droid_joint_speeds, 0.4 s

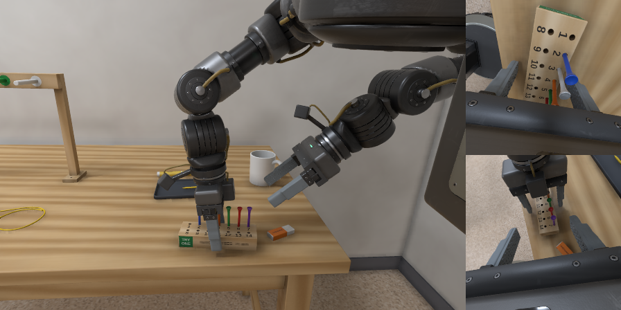R joints 88 -14 -111 91 -22 -10 -84, 380 286 131, -3 74 -67, 100 4 0, 80. L joints 95 -4 127 119 63 -10 71, 377 394 26, 1 -14 -99, 100 4 0, 76. Torso joints 742. Camera -104 337 362, 94 6 -32, 7 -100 3

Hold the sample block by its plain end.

[-0.02, -0.01, -0.01, -0.01, 0.01, -0.01, -0.02, 0.27, 0.14, -0.03, -0.08, 0.12, 0.04, 0.10, -0.07, 0.31, 0.000]
